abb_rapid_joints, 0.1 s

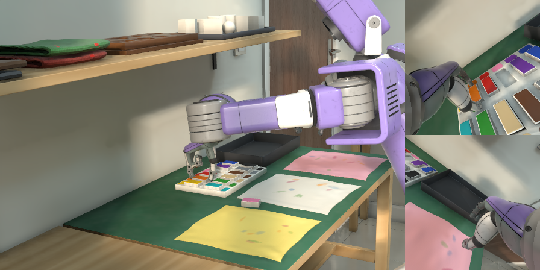R joints 138 99 -107 128 -112 57 -148, 434 -373 87, 0 0 -100, 100 5 0, 61, tips 15 9 125, 24 85 125, 6 85 125, -10 40 66. L joints 116 34 -95 106 45 -76 83, 575 69 31, 0 0 -100, -100 -5 0, 31, tips 15 -15 124, 15 -78 125, 6 -45 63, -10 -42 56. Torso joints 317. Base. Camera -378 1435 544, 55 -80 -23, -83 -56 -3
T_ROB_R: MoveAbsJ [138.3,99.5,-107.2,127.8,-112.0,56.7,-148.4], vmax, fine, tool0;
T_ROB_R: g_MoveTo 60.9;
T_ROB_R: Set_thumb [15.1,9.0,124.6];
T_ROB_R: Set_index [23.6,84.8,125.0];
T_ROB_R: Set_middle [6.5,85.0,125.1];
T_ROB_R: Set_ring [-9.8,40.0,66.1];
T_ROB_L: MoveAbsJ [116.4,34.0,-94.9,105.8,44.8,-75.6,82.6], vmax, fine, tool0;
T_ROB_L: g_MoveTo 31.0;
T_ROB_L: Set_thumb [15.2,-15.2,124.3];
T_ROB_L: Set_index [14.8,-77.6,125.3];
T_ROB_L: Set_middle [6.4,-44.9,63.3];
T_ROB_L: Set_ring [-9.8,-42.2,55.9];
Set_torso [316.9];
Set_base [0.0,0.0,0.0];

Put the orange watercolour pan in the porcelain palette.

T_ROB_R: g_MoveTo 61.4;
T_ROB_R: Set_thumb [15.3,8.3,124.6];
T_ROB_R: Set_index [23.6,85.0,125.0];
T_ROB_R: Set_middle [6.4,84.7,125.2];
T_ROB_R: Set_ring [-9.9,40.1,65.4];
T_ROB_L: MoveAbsJ [116.4,34.0,-94.9,105.7,44.8,-75.6,82.5], vmax, fine, tool0;
T_ROB_L: g_MoveTo 35.5;
T_ROB_L: Set_thumb [15.3,-12.4,124.3];
T_ROB_L: Set_index [14.9,-81.4,125.3];
T_ROB_L: Set_middle [6.4,-45.0,63.2];
T_ROB_L: Set_ring [-9.8,-42.2,55.8];
